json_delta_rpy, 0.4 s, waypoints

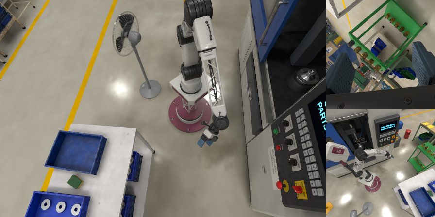R 571 -382 167, 13 -76 -64, 21 65 -73, 84. Camera 729 -651 1305, -42 17 -89, 61 78 -14

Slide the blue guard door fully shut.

{"arm": {"position": {"x": 34.2, "y": 131.0, "z": 5.2}, "rotation": {"roll": 2.2, "pitch": -8.0, "yaw": 7.8}}}
